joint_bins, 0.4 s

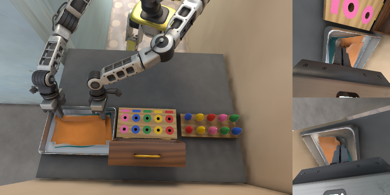R joints 62 19 -49 44 -129 63 -95, 681 -212 820, 43 14 -89, -84 -29 -45, 2. L joints 78 -9 -99 41 -120 69 -11, 613 -20 823, 43 14 -89, 84 29 45, 2. Torso joints 387. Base. Camera 730 227 1561, -35 -11 -93, -35 94 2

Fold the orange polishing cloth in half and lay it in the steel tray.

128 128 128 128 128 128 128 9 128 128 128 128 128 128 128 38 128 128 128 128
